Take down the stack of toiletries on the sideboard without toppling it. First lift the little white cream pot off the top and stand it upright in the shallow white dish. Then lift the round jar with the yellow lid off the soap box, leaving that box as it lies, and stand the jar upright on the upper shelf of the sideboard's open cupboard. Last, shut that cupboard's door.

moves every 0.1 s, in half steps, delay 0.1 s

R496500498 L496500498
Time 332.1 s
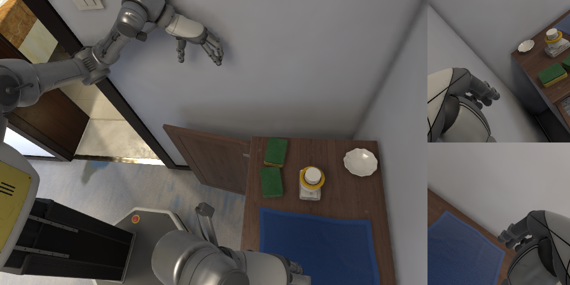C559 R490648256500600500599500485104t509490633i525612635m507613635r489613631e426583182 L451648403500600500401500515104t509510633i525388635m506387635r489387631e355648413

Li499500500m500502500
Li497500500m499521498r500511501
L499500498i494500500m499547484r499545493
Li493500500m500558458r499563468
Lm501541454r500553443
Li497500500m501517467r501524450
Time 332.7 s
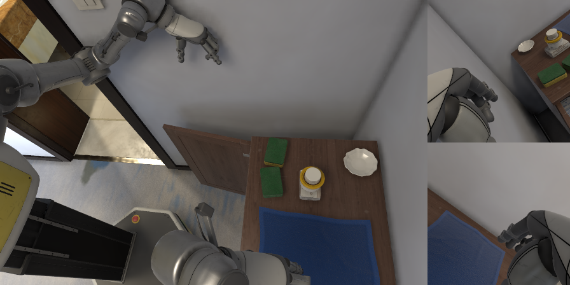C559 R490648256500600500599500485104t509490633i525612635m507613635r489613631e426583182 L451648403500600500401500515082t509510633i519388634m505436617r488432622e356648413

Lm501504487r501505473
Lm500501493r501500492
Lt500498501i500503501m500500495
L505498490497498499500t501494501i500507501
L519496474494496499500t501491501i500510501
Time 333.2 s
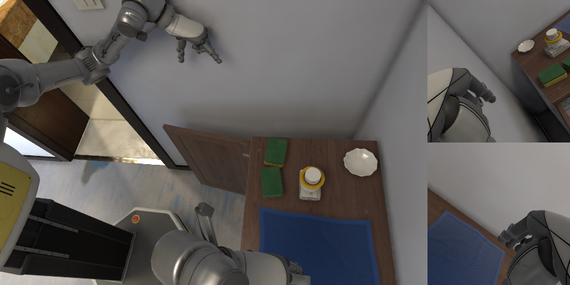C559 R490648256500600500599500485104t509490633i525612635m507613635r489613631e426583182 L451648403500600500401500515073t509510633i516388634m506453581r489457572e356648413

R499502498 L538492455490494499500t502490500i500510500
L552490441487492499500t501493500i500510500
L561488433485490498500i500510500
L564486426483490496500t501498499i500505500
R496500498 L565486423482490497500t501494500i500504500
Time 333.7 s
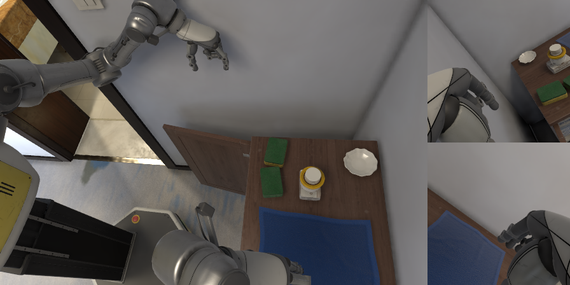C559 R490649256500600500599500485104t509490633i525612635m507613635r489613631e426583182 L462646391500600490400501509053t511498634i516405636m506453580r489457572e368650410

L567486422482488497500t502491500i500503500e584512456
L568486424482488497500t500499500i500503500e583512452
L568486424482488497500t500495500i501509500m500500498r500500498e579508450
L566486425483490496500t500499500i500501500m500501500r500500499
L565486423483490496500t501497500m500500501
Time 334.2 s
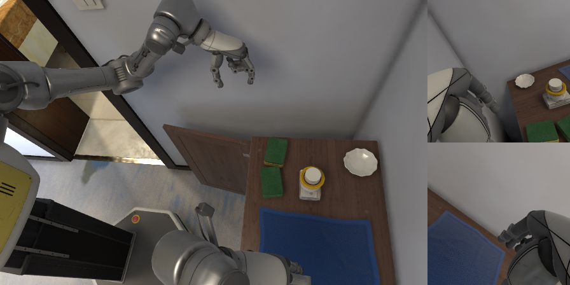C559 R490649256500600500599500485104t509490633i525612635m507613635r489613631e426583182 L481642371503597474400503498044t512492634i517412636m506453580r489457571e388652400

L565488423482488497500t500498500i499496500m500500501r500500501
L566488425482488497500
L568486424483488496500
L567486422483488496500
L565488423482488497500
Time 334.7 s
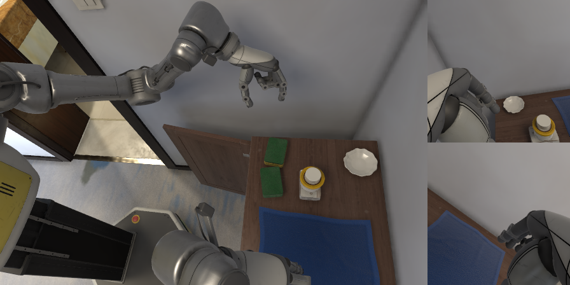C559 R490649256500600500599500485104t509490633i525612635m507613635r489613631e426583182 L501638349508591459401503486041t512488634i516411636m506453580r489457571e409652382

L561488428483490496500
L555490434485490495500
L547492444486490497500
L539492454489492498500
L530494465492494498500
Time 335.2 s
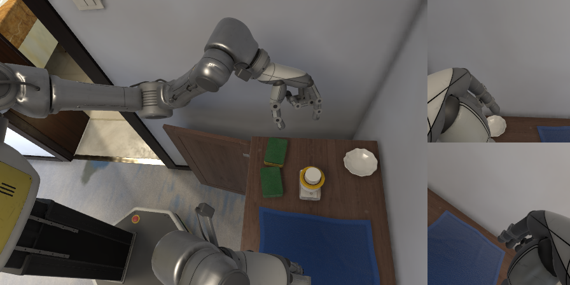C559 R490649256500600500599500485104t509490633i525612635m507613635r489613631e426583182 L516635332513584448403502478041t512488634i516411636m506453580r489457571e417650370

L518498477493496497500
hold
hold
hold
L497500499
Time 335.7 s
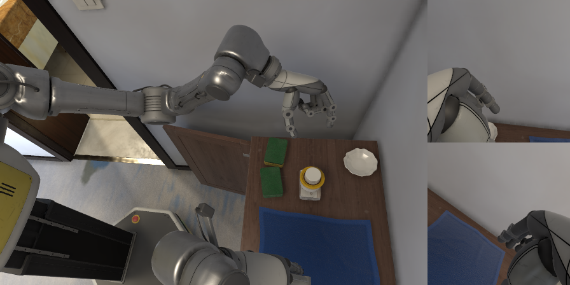C559 R490648256500600500599500485104t509490633i525612635m507613635r489613631e426583182 L521634327516582445403502475041t512488634i516411636m506453580r489457571e420650365

hold
L496500498
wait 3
R497504499 L497504499
R497512499e501514502 L497512499e506508494
R497526499e501526502 L497524499e506522494
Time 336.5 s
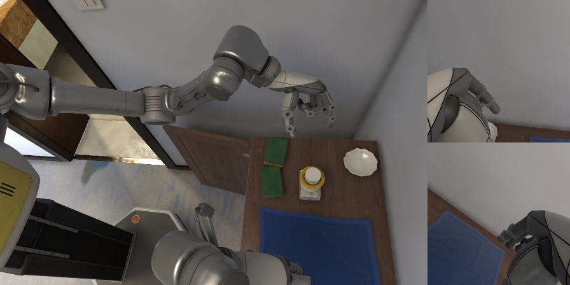C559 R490649256500600500599500485104t509490633i525612635m507613635r489613631e426583182 L520634327516582445403502475041t512488634i516411636m506453580r489457571e420650365

R497538499e501538502 L497536499e507534496
R499546498e501544502 L497546499e503540498
R497556499e501552502 L497556499e499544498
R497550499e501548502 L496550498e501540497
R497540499e501540502 L496540498e505536497
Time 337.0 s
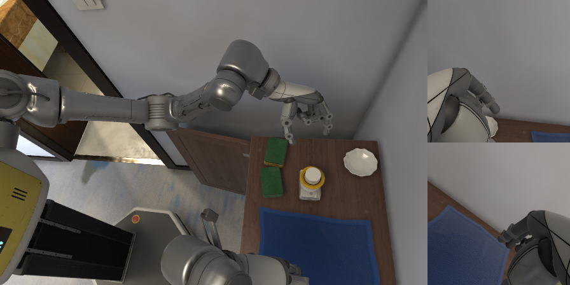C559 R490659256500600500599500485104t509490633i525612635m507613635r489613631e426593182 L520644327516582445403502475041t512488634i516411636m506453580r489457571e419660365

R499538498e501538502 L497538499e506536498
R497542499e501542502 L497542499e506538498
R497544499e501546502 L497544499e506540498
R497544499e501546502 L497544499e506540498
R497544499e501546502 L497544499e506540498
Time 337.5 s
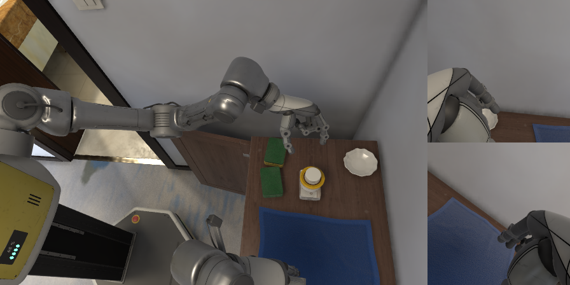C559 R490670256500600500599500485104t509490633i525612635m507613635r489613631e426604182 L520656327516582445403502475041t512488634i516411636m506453580r489457571e419671364

R497546499e501546502 L497546499e503540498
R497542499e501542502 L497542499e505538497
R497542499e501542502 L497542499e506538498
R497544499e501544502 L499544498e506540498
R497546499e501546502 L499544498e506540498
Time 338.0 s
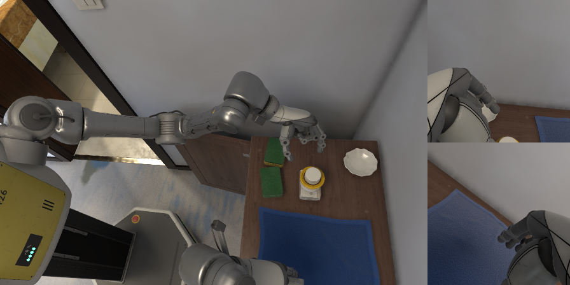C559 R490682256500600500599500485104t509490633i525612635m507613635r489613631e426615182 L520667327516582445403502475041t512488634i516411636m506453580r489457571e419682364

R499544498e501546502 L497542499e506540498
R499538498e500542500 L497536499e508538497
R497528499e500534500 L497528499e511530498
R497516499e500520500 L497516499e509516499
hold
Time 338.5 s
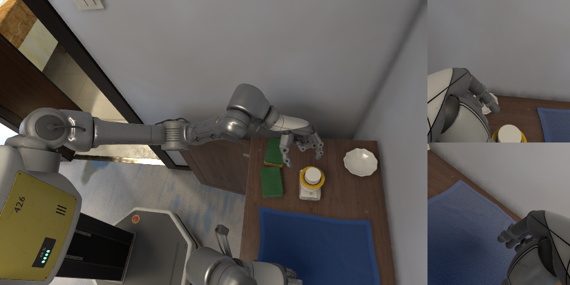C559 R490692256500600500599500485104t509490633i525612635m507613635r489613631e426626182 L520677327516582445403502475041t512488634i516411636m506453580r489457571e420693364

hold
hold
hold
hold
L509516492
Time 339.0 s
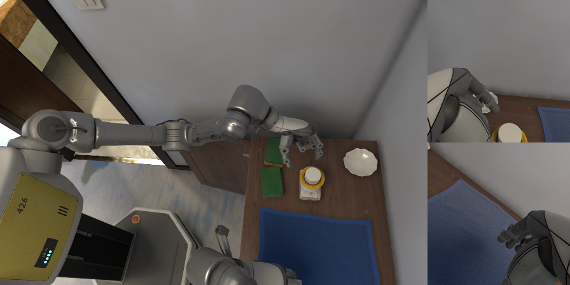C559 R490693256500600500599500485104t509490633i525612635m507613635r489613631e426627182 L520678327516582445403502475041t512488634i516411636m506453580r489457571e420694365

L521532484
L526542481
L521544484
L514542489
L507538493
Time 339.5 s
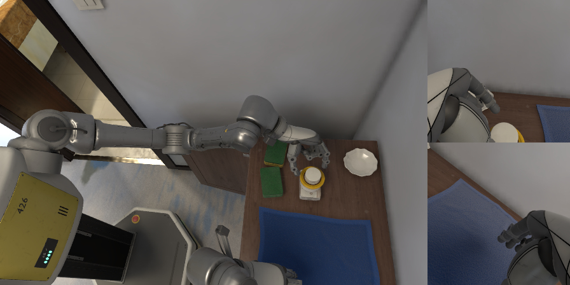C559 R490693256500600500599500485104t509490633i525612635m507613635r489613631e426627182 L526688323516582445403502475041t512488634i516411636m506453580r489457571e420696361

L502530496
L501524497
L499514498
hold
hold
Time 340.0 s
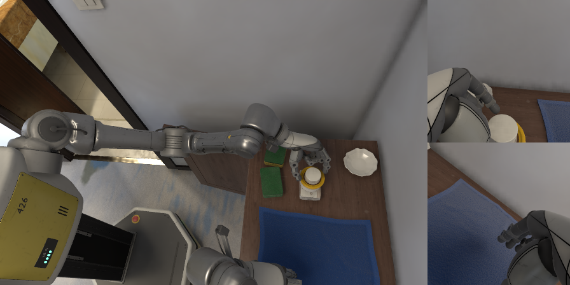C559 R490693256500600500599500485104t509490633i525612635m507613635r489613631e426627182 L527693323516582445403502475041t512488634i516411636m506453580r489457571e418697360

Lt500501500i500501500
Lt500498500i500505500
hold
Li500505500
Lt500498500i500505500
Li500506500
Lt500498500i500506500
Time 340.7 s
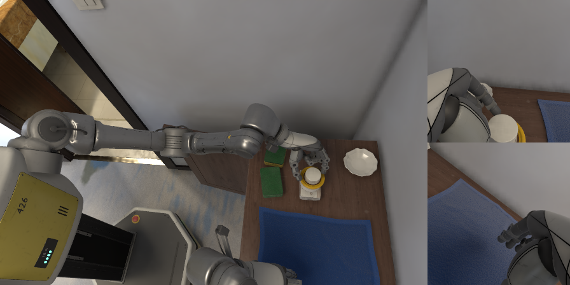C559 R490693256500600500599500485104t509490633i525612635m507613635r489613631e426627182 L527693323516582445403502475036t512486634i516417636m506453580r489457571e418697360

Lt500497500i500506500
Li500506500
Lt501496500i500506500
Lt501495500i500506500
Lt501495500i500507500
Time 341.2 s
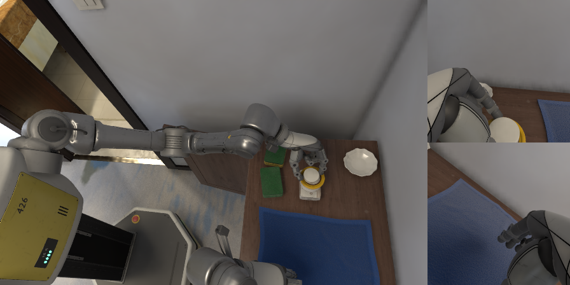C559 R490693256500600500599500485104t509490633i525612635m507613635r489613631e426627182 L527693323516582445403502475027t513482634i516426636m506453580r489457571e418697360

Lt500497500i500505499
Lt500491498i501510497m500500498r500500498
Lt501485497i502514495m500500496r500500497
Lt501484497i502514496r500500497
L497496499t501483497i502515496m500500497r500500497
